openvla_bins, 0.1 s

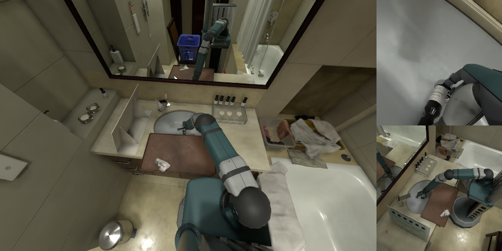R -39 44 1167, -12 65 75, -12 -76 64, 56, tips 15 -1 125, 15 95 125, 6 45 63. Base. Head 8 55. Camera 1629, 0 -57 -82

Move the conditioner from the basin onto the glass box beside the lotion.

128 125 124 128 128 128 107 128 128 128 128 128 128 128 128 128 128 128 128 128 128
